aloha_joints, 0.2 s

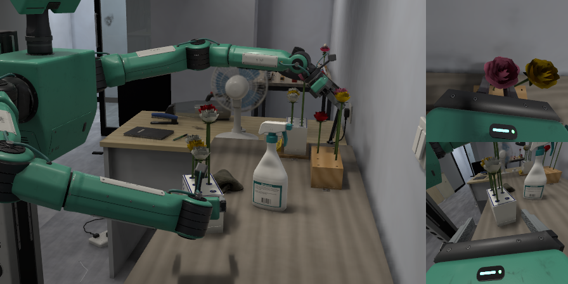R joints 81 53 -100 79 -13 74 -105, 602 -224 138, -24 94 -25, 97 25 2, 110. L joints 102 38 -110 45 -77 40 3, 919 466 252, 73 -3 -68, -5 -100 0, 26. Torso joints 584. Base. Camera 930 -1322 630, -24 93 -29, 97 26 1
[1.776, 0.668, -1.915, 0.777, -1.339, 0.707, 0.044, 0.24, 1.421, 0.929, -1.739, 1.377, -0.223, 1.300, -1.840, 1.00, 0.584, 0.000, 0.000, 0.000]

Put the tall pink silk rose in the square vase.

[1.774, 0.666, -1.913, 0.772, -1.335, 0.710, 0.039, 0.00, 1.421, 0.928, -1.739, 1.376, -0.223, 1.300, -1.839, 1.00, 0.584, 0.000, 0.000, -0.001]
